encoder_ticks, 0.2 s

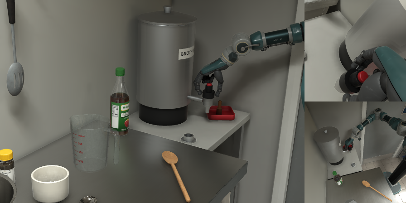R joints 79 84 -94 104 -104 39 -165, 511 -381 145, 0 1 -100, 98 19 0, 50, tips 15 14 124, 24 79 125, 6 79 125, -10 40 66, -21 39 59. Torso joints 787. Base. Camera -51 1382 776, 39 -85 -35, -91 -42 3
2941,3007,977,3231,867,2489,166,50,15,14,124,24,79,125,6,79,125,-10,40,66,-21,39,59,787,0,0,2048

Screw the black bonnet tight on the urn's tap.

2941,3007,977,3233,860,2491,178,38,15,20,124,24,73,125,6,73,125,-10,40,66,-22,39,59,787,0,0,2048
